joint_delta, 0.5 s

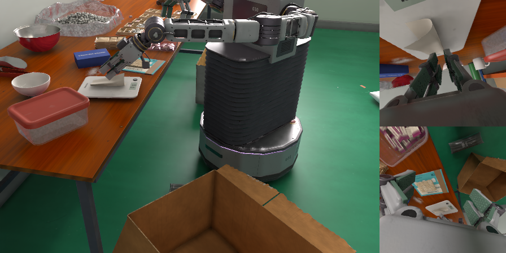R joints 128 35 -97 107 -73 90 -108, 505 -61 917, 30 0 -95, 0 100 0, 112. L joints 100 17 -98 51 105 -43 -6, 874 26 822, 60 -47 -65, 61 79 0, 17. Torso joints 25. Camera 1419 1136 1359, -54 -64 -54, -77 64 1

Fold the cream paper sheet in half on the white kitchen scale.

L476523518516509503453483
